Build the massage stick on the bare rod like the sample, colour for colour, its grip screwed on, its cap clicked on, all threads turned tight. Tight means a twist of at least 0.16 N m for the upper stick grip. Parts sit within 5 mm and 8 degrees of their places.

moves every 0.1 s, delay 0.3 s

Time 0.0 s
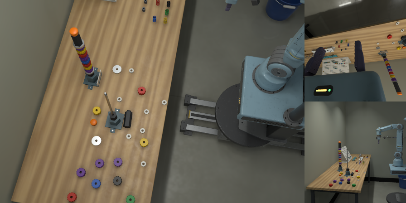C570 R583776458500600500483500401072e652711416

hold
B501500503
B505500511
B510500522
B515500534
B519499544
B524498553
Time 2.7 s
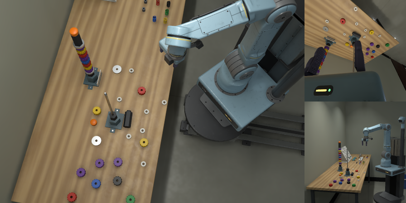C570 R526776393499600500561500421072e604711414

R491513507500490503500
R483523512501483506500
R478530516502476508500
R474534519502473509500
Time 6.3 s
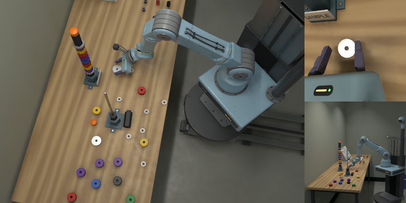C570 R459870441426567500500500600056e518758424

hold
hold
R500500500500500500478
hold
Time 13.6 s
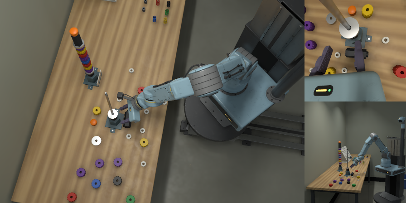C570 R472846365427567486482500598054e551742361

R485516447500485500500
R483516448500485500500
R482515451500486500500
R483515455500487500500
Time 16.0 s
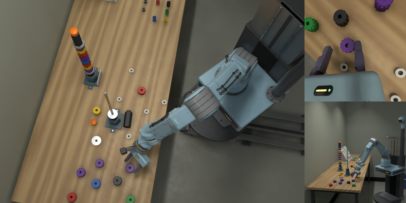C570 R477862313443567452435500576054e548758347

R494517494
R497518496
R499517498
R499513499
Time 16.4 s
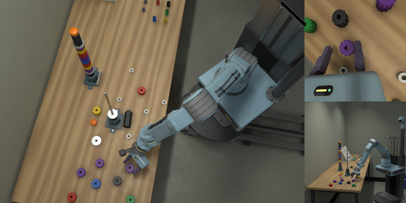C570 R475866311443567452435500576054e547762345

R500508500
hold
hold
R500500500500500499476
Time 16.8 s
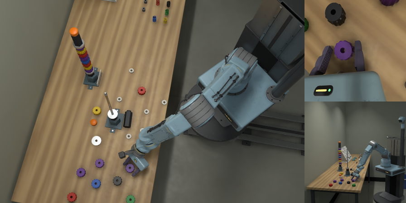C570 R475872311443567452435500576054e545767342

hold
R500500501500500500500
hold
hold
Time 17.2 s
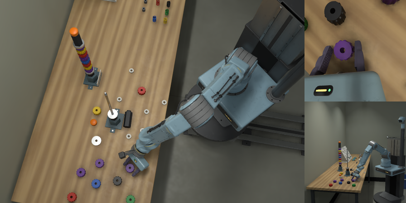C570 R475872311444567452435500576044e545767343

hold
R500499500
R500492501
R501482504
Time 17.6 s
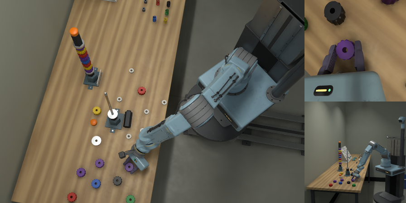C570 R475872311444567452435500576040e545767343

R503470515e503471519
R505462526
R505457533
R505456534
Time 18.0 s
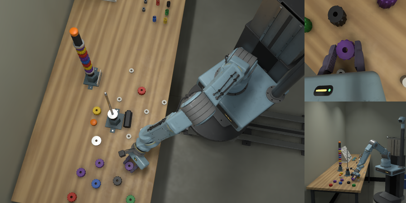C570 R476865314443567452435500576040e546760347

R504455535
R503455535
R502456534
R501456534
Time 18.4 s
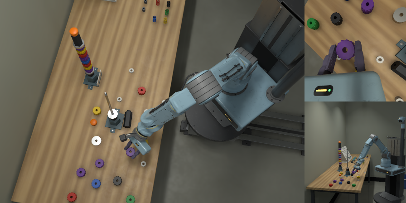C570 R477846328444567452435500576040e550742361

R499455534
R497454534
R496457532501500501500
R495459529
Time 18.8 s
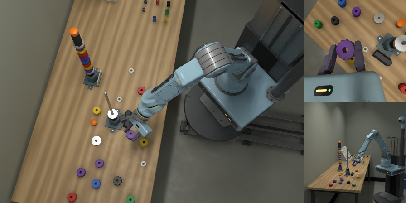C570 R478826343444567452435501576040e557728380

R494461527
R492462525
R490462525e517492513
R488459525499500500500e515494508
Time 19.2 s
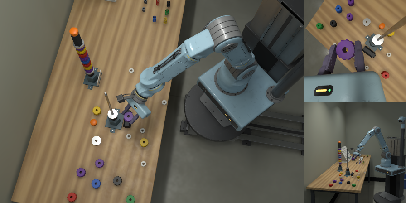C570 R476808356443567452435500576040e564720396

R484456526
R479456525
R477461519
R481472512
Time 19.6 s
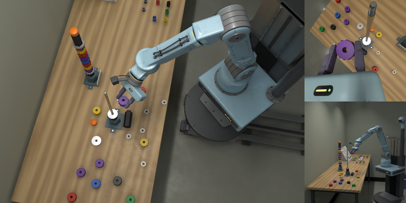C570 R470790367444567452435500576040e571717401

R487483506
R493492502
R498498500
hold
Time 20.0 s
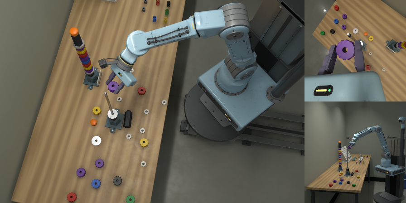C570 R462778373444567452435500576040e569717402

hold
R495501495
R489502490
R485504487
R486506488
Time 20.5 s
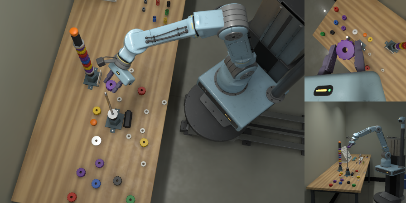C570 R462777373444567452435500576040e568718401

R491509492
R497511497
R500512500
R501514501
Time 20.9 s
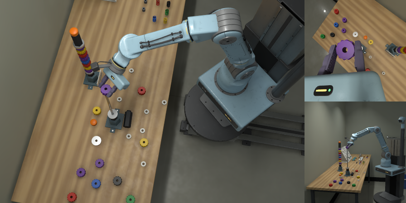C570 R456779368444567452435500576040e563720398

R500522500
R500531500
R499541500
R500548501
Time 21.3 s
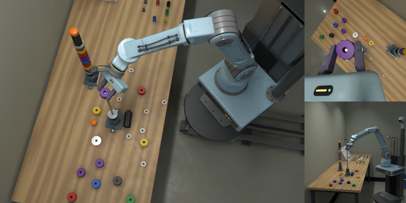C570 R456785368444567452435500576040e560721398

R500552501
R500552501
R500552500
R500552500
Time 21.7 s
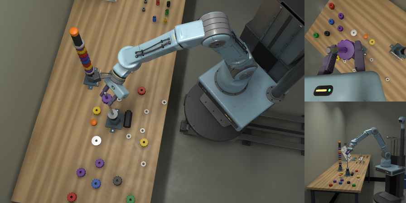C570 R455804368443567452435500576040e552726398

R500552500501500500500
R500548500
R500541500
R500531500
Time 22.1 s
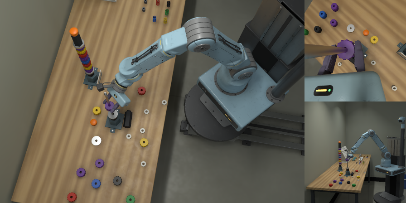C570 R455826368443567452435500576039e540734397

R500520500
R500513500
R500507500
hold
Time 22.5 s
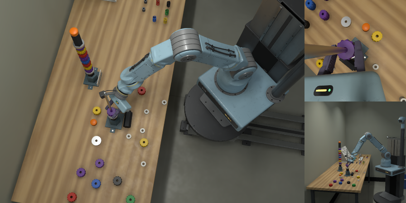C570 R455843368443567452435500576039e532742393

hold
hold
R499499501500500500511
R499499503
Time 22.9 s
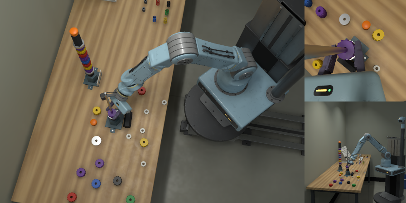C570 R455845368443567452435500576039e531743392

R504497507
R511496512500501500485
R517500524500505500500
R520508535500510499500
